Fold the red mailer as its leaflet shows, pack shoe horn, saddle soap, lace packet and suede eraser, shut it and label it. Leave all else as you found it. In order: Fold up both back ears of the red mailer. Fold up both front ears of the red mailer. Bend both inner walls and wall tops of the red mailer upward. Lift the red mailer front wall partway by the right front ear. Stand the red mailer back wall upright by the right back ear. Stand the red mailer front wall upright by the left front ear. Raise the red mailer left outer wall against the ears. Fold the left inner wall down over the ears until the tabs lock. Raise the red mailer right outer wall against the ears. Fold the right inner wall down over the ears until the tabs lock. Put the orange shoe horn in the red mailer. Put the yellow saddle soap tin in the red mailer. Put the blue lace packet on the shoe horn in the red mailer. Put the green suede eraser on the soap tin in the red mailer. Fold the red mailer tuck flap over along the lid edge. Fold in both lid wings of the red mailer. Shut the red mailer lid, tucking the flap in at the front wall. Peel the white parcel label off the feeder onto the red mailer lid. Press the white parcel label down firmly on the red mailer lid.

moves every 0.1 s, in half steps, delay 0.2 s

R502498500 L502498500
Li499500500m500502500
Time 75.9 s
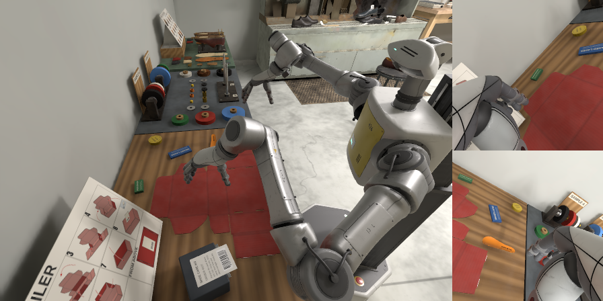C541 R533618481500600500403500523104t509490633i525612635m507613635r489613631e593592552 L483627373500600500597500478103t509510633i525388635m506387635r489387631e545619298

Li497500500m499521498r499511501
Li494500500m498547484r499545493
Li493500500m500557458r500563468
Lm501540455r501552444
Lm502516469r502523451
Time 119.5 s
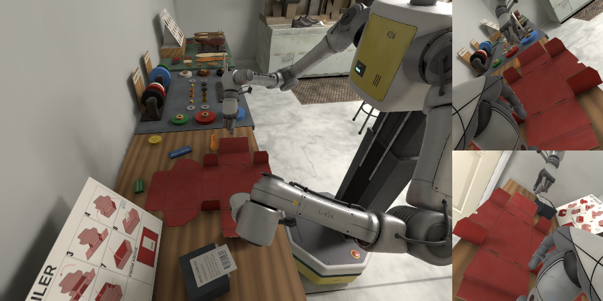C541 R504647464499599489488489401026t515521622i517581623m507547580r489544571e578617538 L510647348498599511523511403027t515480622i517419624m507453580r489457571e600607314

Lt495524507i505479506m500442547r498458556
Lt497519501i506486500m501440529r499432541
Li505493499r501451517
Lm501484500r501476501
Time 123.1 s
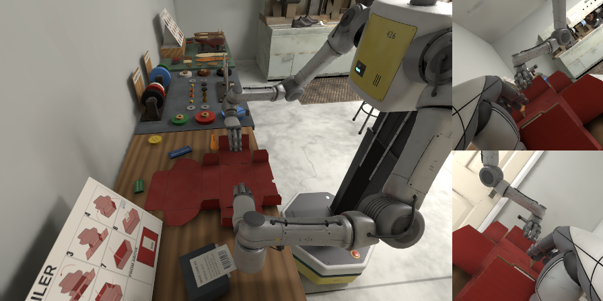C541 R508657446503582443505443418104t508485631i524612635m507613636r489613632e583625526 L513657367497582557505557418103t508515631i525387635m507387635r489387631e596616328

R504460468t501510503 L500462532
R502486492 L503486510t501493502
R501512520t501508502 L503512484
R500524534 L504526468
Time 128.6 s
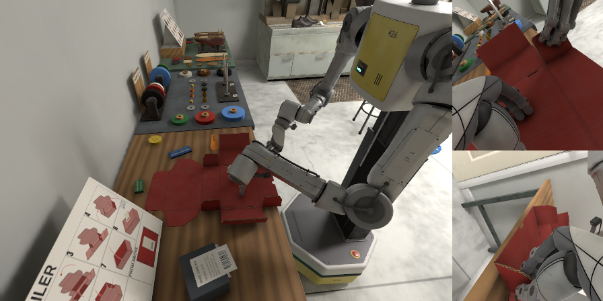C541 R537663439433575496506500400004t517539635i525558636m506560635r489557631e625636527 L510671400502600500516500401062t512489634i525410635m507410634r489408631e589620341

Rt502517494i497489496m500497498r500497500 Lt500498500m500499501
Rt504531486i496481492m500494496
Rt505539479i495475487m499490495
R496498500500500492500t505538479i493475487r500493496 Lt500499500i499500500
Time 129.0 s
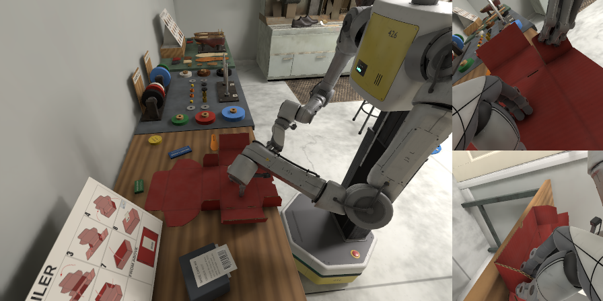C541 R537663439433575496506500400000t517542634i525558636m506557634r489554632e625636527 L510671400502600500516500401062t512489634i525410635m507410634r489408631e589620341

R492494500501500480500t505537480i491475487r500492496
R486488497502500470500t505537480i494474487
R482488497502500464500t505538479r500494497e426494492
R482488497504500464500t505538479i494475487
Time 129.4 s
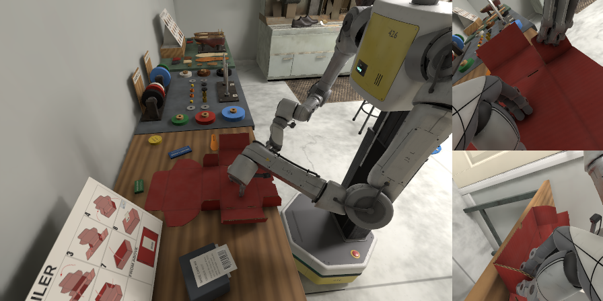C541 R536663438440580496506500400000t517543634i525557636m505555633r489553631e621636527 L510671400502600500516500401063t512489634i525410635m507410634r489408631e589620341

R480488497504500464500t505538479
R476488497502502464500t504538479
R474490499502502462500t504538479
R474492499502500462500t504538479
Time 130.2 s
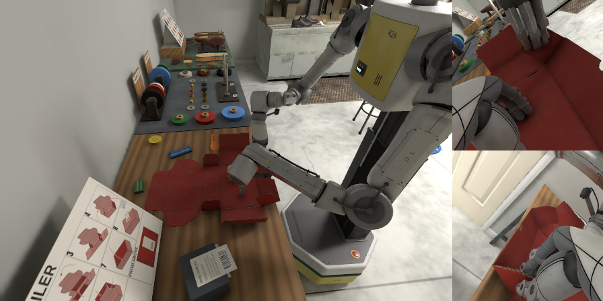C541 R530659438486599499506500400000t517542634i525556636m505555633r488553631e591630524 L510671400502600500516500401063t512489634i525410635m507411634r489408631e589620340

R474500499502500464500t504538479
R474502499502500464500t504538479
R474504497502502464500t503538479e452478463
R480504497501502472500t503538479
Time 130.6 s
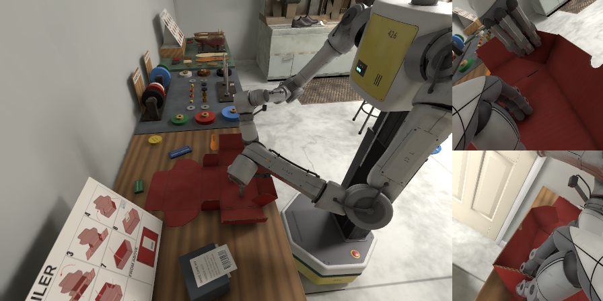C541 R526659438512599501507500400000t517543634i525556636m505555633r488553631e579625520 L510671400502600500516500401063t512489634i525410635m507410634r489408631e589620340

R490502497501502484500t503538479
Rt503538479
R500502500t503538479
Rt503538479
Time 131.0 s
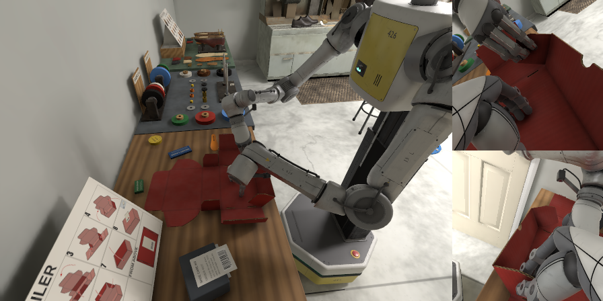C541 R523659437527596501506500400000t517542634i525556636m505555633r488553631e572621515 L510671400502600500516500401063t512489634i525410635m507410634r489408631e589620340

Rt501520492i497487495m500496499r500497499
Rt500499500i500499500m500499500r500499500
R502500500i500501500m500501500r500501500
hold
R502498500t500501500i500501500m500502500r500502500
R502496500i500502500
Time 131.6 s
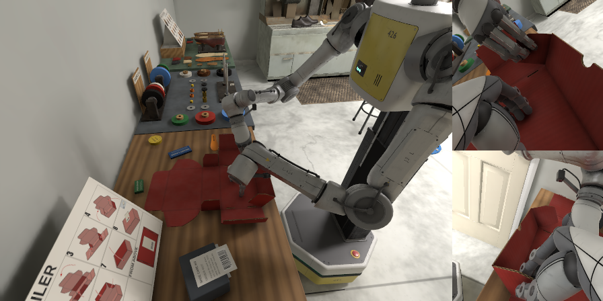C541 R523659437528596501506500400001t517539634i525557636m505555634r488553631e572621515 L510671400502600500516500401063t512489634i525410635m507410634r489408631e589620340

R502492500t500497499i500505500m500505500r500505500
R500490500t499492499i500511500m500510500r500509499
R480492499500500504500t498489500i500512500m501513501r500514500
R444500497500500508500t498489500i500512499m501513501r500516501
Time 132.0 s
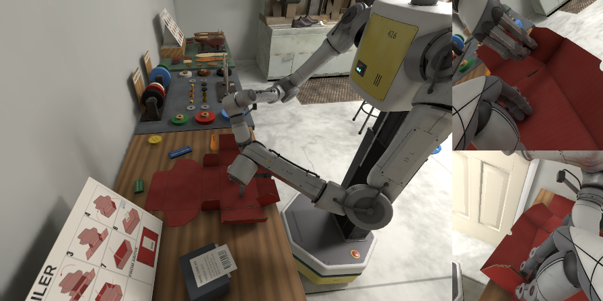C541 R524658437528596501505500400004t517539634i525559636m505558634r488556631e572621515 L510671400502600500516500401063t512489634i525410635m507410634r489408631e589620340

R418506496499500512500t499494500
R408508495499500514500
R410508495499500514500i500501500
R410508493499500512500
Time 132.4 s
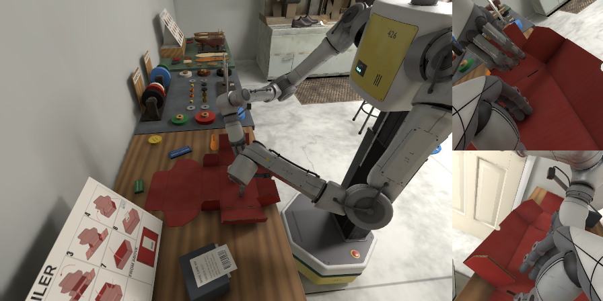C541 R513658437523597501505500400031t515527634i525574635m506574635r488574632e566617512 L510671400502600500516500401063t512489634i525410635m507410634r489408631e589620340

R414508494499500510500
R418508494500500508500
R422508494
R422508494
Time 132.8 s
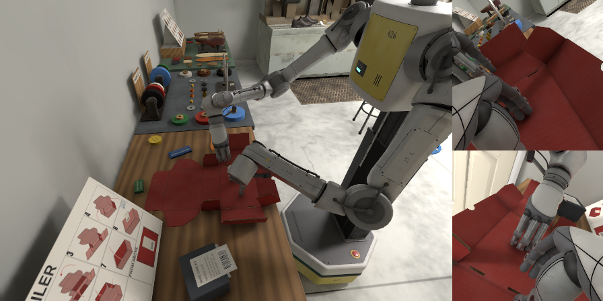C541 R494660436516599501506500400032t515526634i525575635m506575635r488575632e556609505 L510671400502600500516500401063t512489634i525410635m507410634r489408631e589620340

R440506495
R472502497
hold
R502498502 L504516498
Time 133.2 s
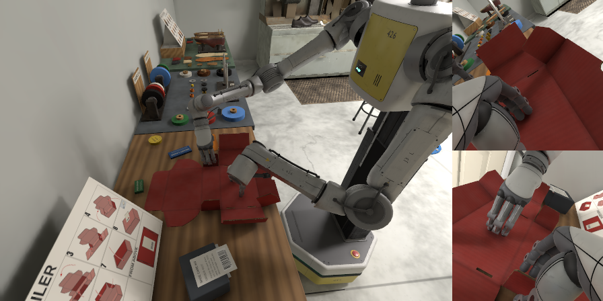C541 R479662435515599500506499400032t515526634i525575635m506575635r488575632e545595492 L510671400502600500516500401063t512489634i525410635m507410634r489408631e589620340

hold
hold
hold
R504500500
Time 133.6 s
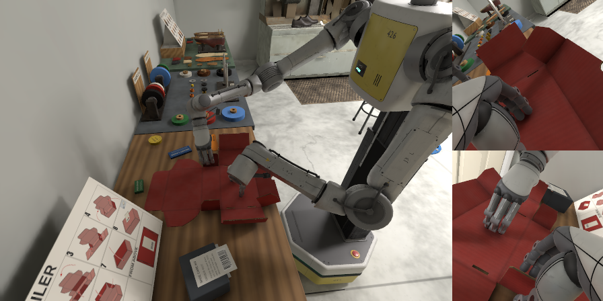C541 R478662435514599501506500400032t515526634i525575635m506575635r488575632e545595491 L510671400502600500516500401063t512489634i525410635m507410634r489408631e589620340

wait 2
R502500500
hold
Rt500501500i500499500m500499500r501497500
Rt501504500i500496500m500496500r501494500
Rr500494500
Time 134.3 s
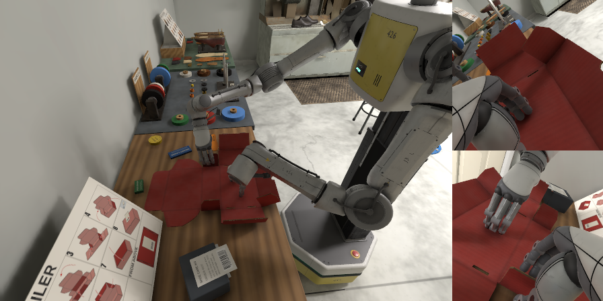C541 R478662435514599501506500400032t515526634i525575635m506575635r488575632e545595492 L510671400502600500516500401063t512489634i525410635m507410634r489408631e589620340

Ri500496500m500496500r500494500
Rt500503500i500496500m500496500r500494500
Ri500496500m500496500r500494500
Rt500503500i500496500m500496500r500494499
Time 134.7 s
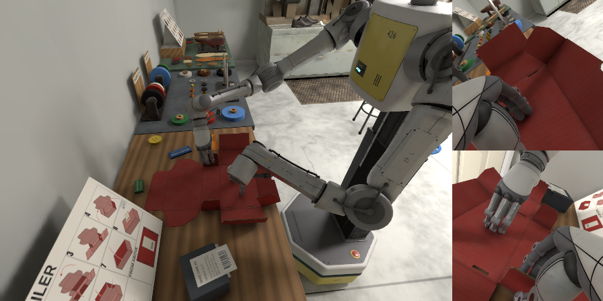C541 R478662435514599501506500400024t515530634i525570635m506570635r489568632e545595492 L510671400502600500516500401063t512489634i525410635m507410634r489408631e589620340

Rt500503500i500496500m500496500r500494499
Rt500503500i500496500m500496500r500494500
Rt500503500i500495500m500496500
Rt500503500i500495500m500496500r500496500
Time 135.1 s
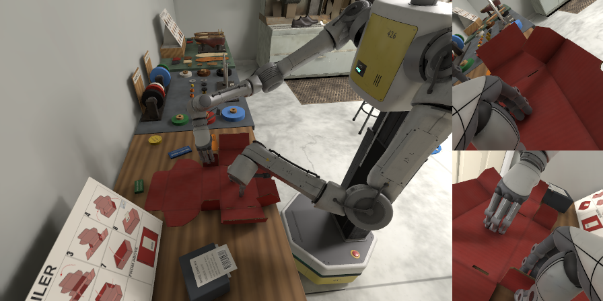C541 R478662435514599501506500400015t516534634i525565635m506565635r489560631e545595492 L510671400502600500516500401063t512489634i525410635m507410634r489408631e589620340

Rt501503500i500495500m500496500r500498500
Rt501504500i500495500m500496500
Ri500495500m500496500
Rt500499500m500496500
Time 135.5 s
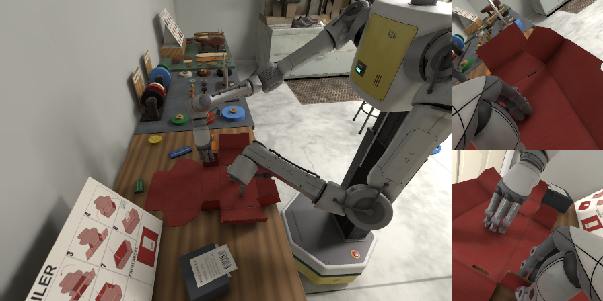C541 R478662435514599501506500400006t516537634i525559635m506560635r489556632e545595492 L510671400502600500516500401063t512489634i525410635m507410634r489408631e589620340

Rt501513496i498493497m500498499r500497499
Rt503529488i496486493m500494496r500495498
Rt505539480i495481489m500491494r500494497
R502498502500500502500t504536481i496480489r500493497
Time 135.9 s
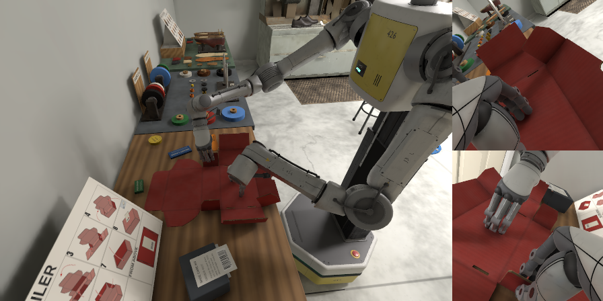C541 R478662435514599501506500400000t517540634i524555635m506556635r489555632e545595492 L510671400502600500516500401063t512489634i525410635m507410634r489408631e589620340

R506496500499500514500t504537481i496479489m499490495
R514492501499500526500t504536481
R520490503498500532500t504536481r500492496
R520490503498500534500t504536481
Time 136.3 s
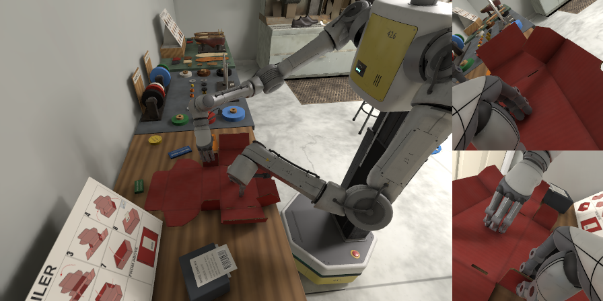C541 R479662434507600500506500400000t517542633i525555635m507556634r488556632e547598494 L510671400502600500516500401063t512489634i525409635m507410634r489408631e589620340

R520492501498500534500t504536481
R522494501496502536500t504536481r501492496
R524494501496502534500t504536481
R526494503498500534500t504536481
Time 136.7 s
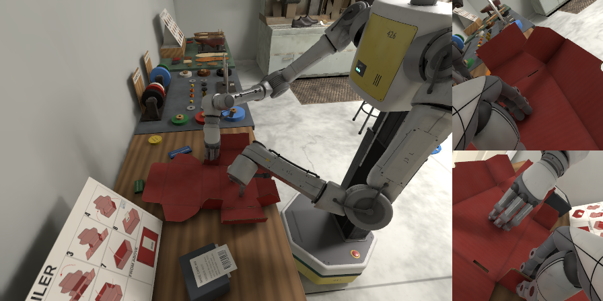C541 R482660435483599499506501400000t517542633i525555635m506556634r488555632e557610506 L510671400502600500516500401063t512489634i525410635m507410634r489408631e589620340

R526496501498500534500t504536481
R526498501498500536500t504536481
R526500501498500536500t504536481
R526502503498500534500t504536481m499490494
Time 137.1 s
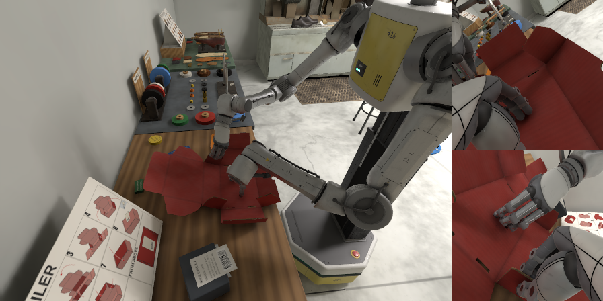C541 R486659435459591498506500400000t517542633i525555635m506556634r488555632e569619513 L510671400502600500516500401063t512489634i525410635m507410634r489408631e589620340

R526506501496500534500t503536481
R524508501498500532500t503536480
R516506501499500522500t503536481
Rt503536481
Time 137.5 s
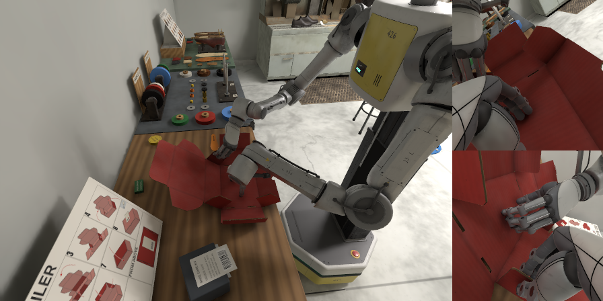C541 R490659435438579496506500400000t517542633i525555635m506555634r488555631e581627517 L510671401502600500516500401063t512489634i525410635m507410634r489408631e589620340

Rt503536481
Rt503536481
Rt503536481 L502510496
Rt503536481i495480490 L502478496
Rt503536481 L504440496500500500500
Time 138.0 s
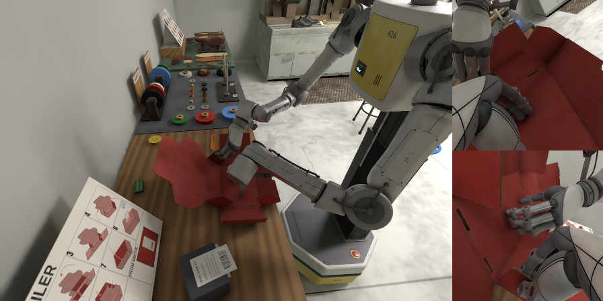C541 R491659435433574496506500400000t517542633i525555635m506555634r488555631e586629517 L510671401502600500516500401063t512489634i525410635m507410634r489408631e589620340

Rt503536481 L512414493500500508500t500501500i500499500
Rt503536481 L525418485497502516500
Rt503536481 L539440478497504524500e548504464
Rt502536481 L548462470496504530500
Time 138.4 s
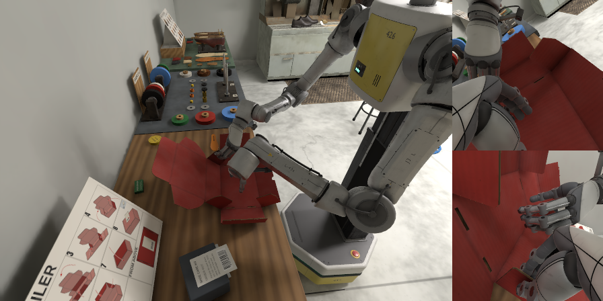C541 R490659435433575496506500400000t517542633i525555635m506555634r488555631e586629517 L510661399500600500516500401062t512488634i524410635m507409635r489408631e589618337

R502504502t502536481 L552480467496504534500
Rt502536481 L552486467496504534500
Rt502536481m500491495 L552486467496504534500
Rt502536481 L552486467496504534500
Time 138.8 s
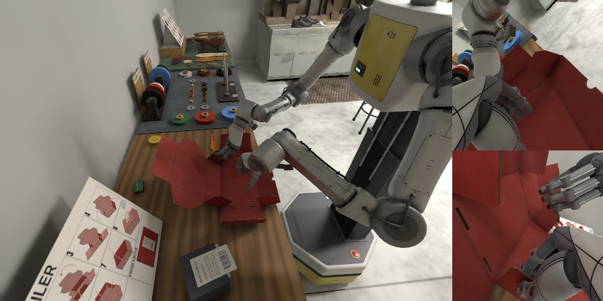C541 R491659435433575496506500400000t517542633i525555635m506555634r488555631e586629517 L518652393480598498513501401063t512489634i524409635m507409635r489408631e603620328

Rt502536481r501492496 L550488468496504534500
Rt502536481 L550488468494504534500
Rt502536481r500492496 L550488466494506536500e603494485
Rt502536481 L550488468496506536500
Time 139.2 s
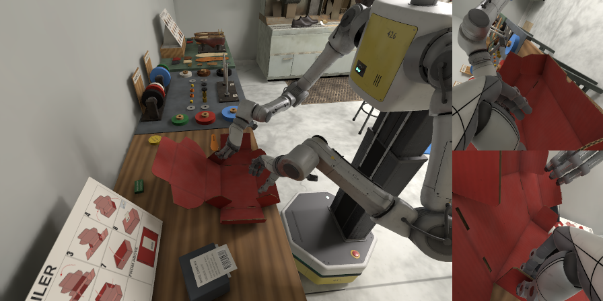C541 R491659435433575496506500400000t517542633i525555635m506555634r489555631e586629517 L528649386456590497510502401063t512489634i524409635m507409635r489408631e623620321

Rt502536481 L550490466496504534500
Rt502536481 L548490470496504532500
Rt502536481 L529494481497502522500
Rt502536481 L510498495
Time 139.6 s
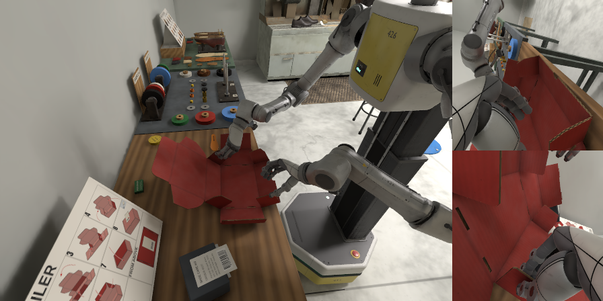C541 R491659435433574496506500400000t517542633i525555635m507555634r488555631e586629517 L537646379435576496507501400063t512489634i524409635m507409635r489408631e645618318

Rt501536481 L500500502
Rt501536481
Rt501536481
Rt501536481
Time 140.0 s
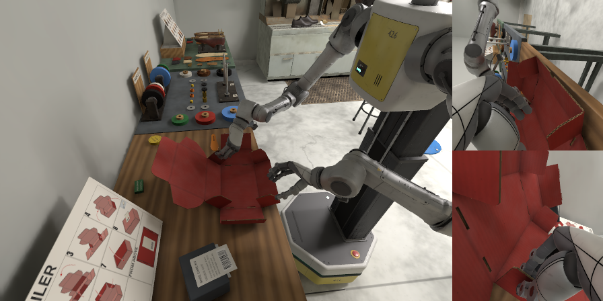C541 R491659435433575496506500400000t517542633i525555635m507555634r488555631e586629517 L540645376428569496506500400063t512489634i524409635m507409635r489408631e654616317

Rt501536481 L504498502
Rt501536481
Rt501536481
Rt501536481r501492496 L502500502
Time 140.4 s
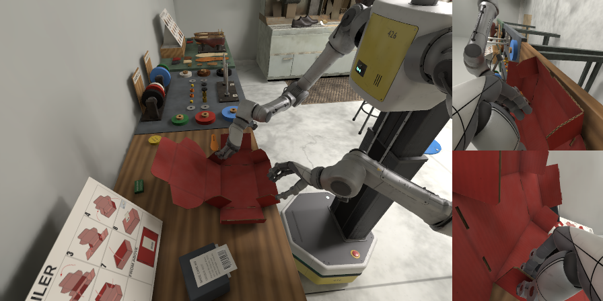C541 R491659435433575496506500400000t517542633i525555635m507555634r488555631e586629517 L540645376428569496506500400063t512489634i524409635m507409635r489408631e654616317

Rt501536481
Rt501536481
Rt501536481 L500506502t501496500i500504500m500504500r500504500
Rt501536481 L494520504t501493500i500507500m500507500r500507500
Rt501536481 L490532503t502490500i500510500m500510500r500510500
Rt501536481 L490536503t502490500i500511500m500510500r500510500
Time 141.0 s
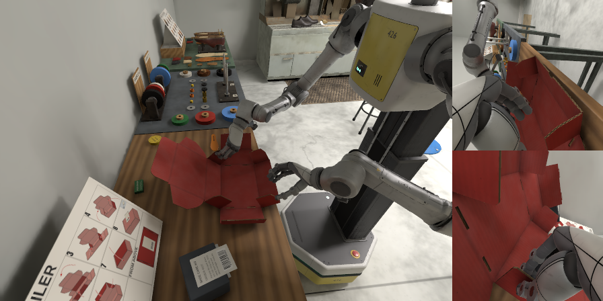C541 R491659435433575496506500400000t517542633i525555635m507555634r489554631e586629517 L540646377428569496506500400059t512487634i524411635m507412635r489410631e654616317

Rt501536481 L490534503t502490500i500511500m500505500r500510500
Rt501536481 L490534503t500498500i500504500m500505500r500505500
Rt501536481 L490534503t500498500i500503500m500505500r500504500e491514516
Rt500536481 L490534503t500502500i501500500m500501500
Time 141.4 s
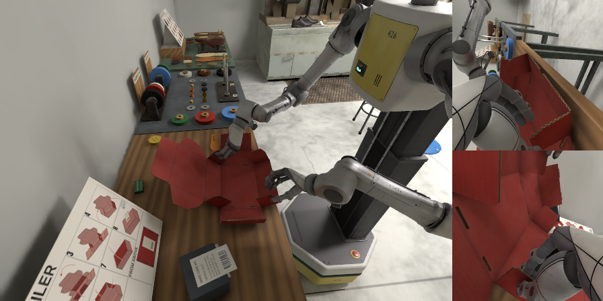C541 R491659435433575496506500400000t517542633i525555635m507555634r489554631e586629517 L537654377428569496506500400035t514475634i524425635m507422635r489423631e652618319

Rt500536481 L492526504t501491498i500506499m500502499
Rt500536481 L498514502t500499500i500501500m500501500
Rt500536481 Lm499500500
Rt500536481i495481490 Lt500492499i500505499m500503499
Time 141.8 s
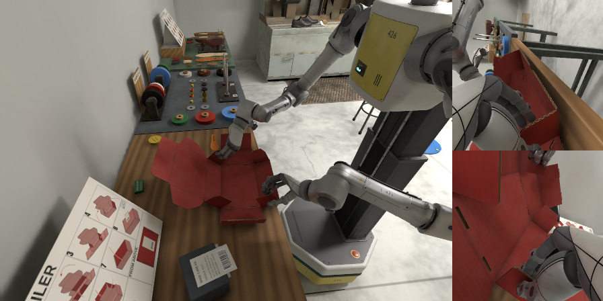C541 R491659435433575496506500400000t517542633i525555635m507555634r489554631e586629517 L535660377428569496506500400028t515471633i525428635m507425635r489426631e651620322

Rt500536481 Lt500501500i500499500m500501500
Rt500536481 Lt500499500i500502500m500504500r500504500
Rt500536481 Lt500499501i500502501m500504501r500505500
R502504502t500536481 Lt500498501m500504501r500505500
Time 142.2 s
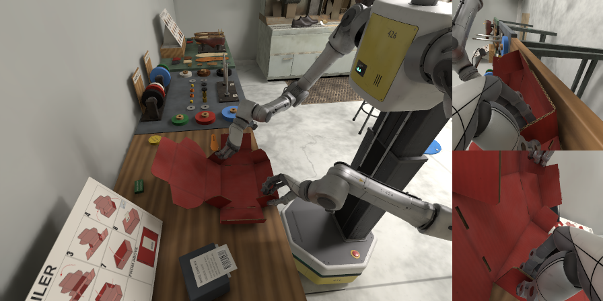C541 R491659435433574496506500400000t517542633i526554635m507555634r489554631e586629517 L535660377428569496506500400025t515470633i525429635m507427635r489426631e651620322

Rt500536481 Lt500497500i500504500m500505500r500505500
Rt500536481i494482491 Lt501496500i500505500m500506500r500505500
Rt500536481 Lt501496500i500505500m500506500r500505500
Rt500536481i494482491 Lt501496500i500505500m500505500r500505500
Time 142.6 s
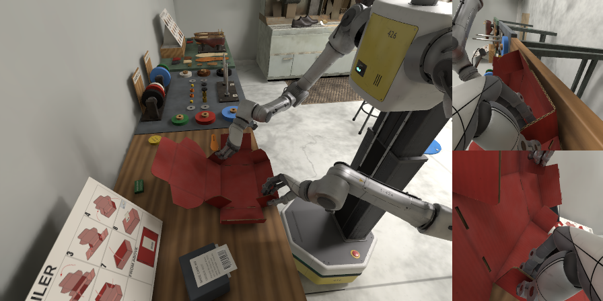C541 R491659435433574496506500400000t517542633i526554635m507555634r489554631e586629517 L535660377428569496506500400018t515468634i525433635m506433636r489433631e651620322

Rt500536481 Lt501496501i500506500m500506500r500505500
Rt500536481 Lt501496501i500505500m500506500r500505500
Rt500536481 Lt501495500i500506500m500506500r500505500
Rt500536481 Lt501493500i500505500r500505500
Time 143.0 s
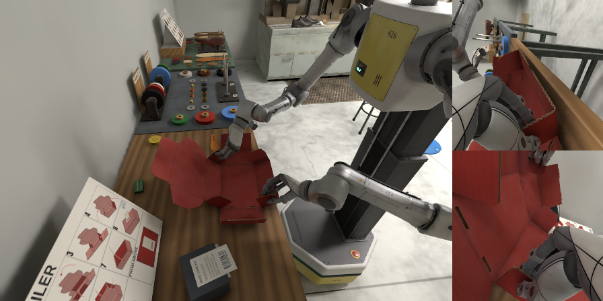C541 R491659435433574496506500400000t517542633i526555635m507555634r489554631e586629517 L535660377428569496506500400006t516463635i525440636m507441636r489439631e651620322

Rt500536481 Lt501496499i500503499m500501499
Rt500536481 Lt502482494i498509496m500505497r500505500
Rt500536481 Lt504468484i496516491m499510494
Rt500536481 L500498502t505459477i495522488m499513493r500507497
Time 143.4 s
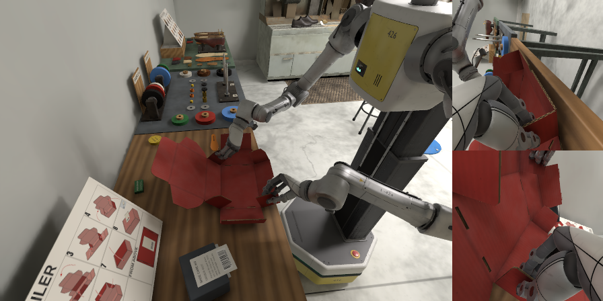C541 R491659435433574496506500400000t517542633i526555635m507555634r489554631e586629517 L535660377428569496506500400000t517460635i525444636m507444636r489444632e651620322

Rt500536481 Lt505461478r500508496
Rt500536481 L494496502500500492500t505461478m498513493r500508496
Rt500536481m499492496 L484494501501502478500t505461478r500507497
Rt500536481 L472492499502504466500t505461478
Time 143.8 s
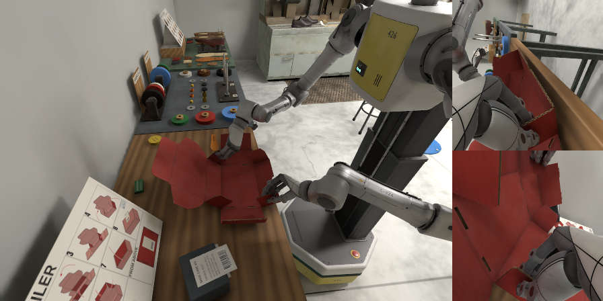C541 R491659435433574496506500400000t517542633i526554635m507555634r489554631e586629517 L535660377428570496506500400000t517458634i524445635m509445635r489446632e651620322

Rt500536481 L468492498502504462500t505461478
R506506502500502500500t500536481 L470494498502504462500t505461478
R520508505500504500500t500535481e524514491 L470498498502502462500t505461478m501511494e407482487
R530512506500504500500t500535481i495481490e535518490 L470500500502500462500t504461478
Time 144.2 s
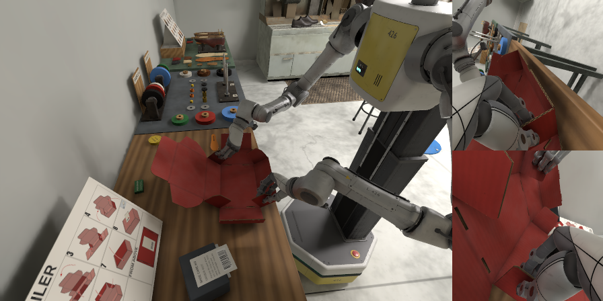C541 R491659435433574496506500400000t517542633i526555635m506555634r489554631e586629517 L531659377446584498503500400000t517458634i524445635m505446635r488447632e636617316

R534516504500504500500t500535481r500492496 L472504503502500462500t504460478
R534522502t500535482i495480490 L472508503500500460500t504460478i496520490
R532526504t500535482i496479489 L472512503500498460500t504460478
R530532504t500535482 L472516503502498460500t504460478r500507497
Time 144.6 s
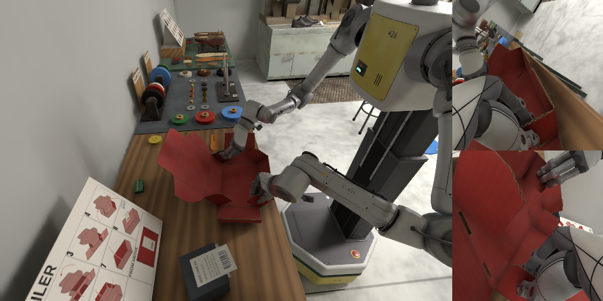C541 R496660435432573498503500400000t517542633i523555635m506555634r489554631e592632516 L526659376470595500502500400000t517459634i524446635m506446635r488447632e618613314

R530536504t499535482r499494497 L474520501502500460500t504460478
R522532503t499535481 L476522501502500460500t504460478r501508496
R512524503t499535482r500494497 L478526501500498462500t504460478
Rt499535482 L478528501500498462500t504460479
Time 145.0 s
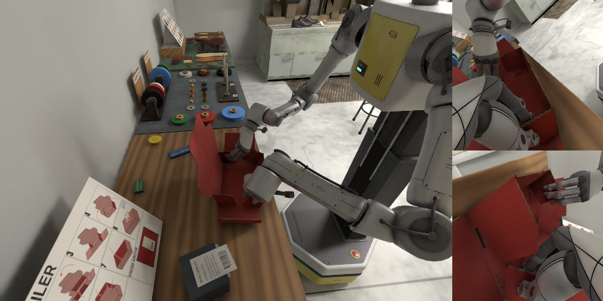C541 R502664435432573498503500400000t517542633i526555635m506554634r489553630e598634516 L521661376497600500502500400000t517458634i524445635m506446635r488447632e600609316

Rt499535482 L482530501500500462500t504460478
R502514502500502502500t499535482i494479489r500495498 L488526501502500470500t503460479
R504516502499502512500t499535482 Lt503460479
R506520502499500522500t499535482 Lt505460478i496521489r500506497
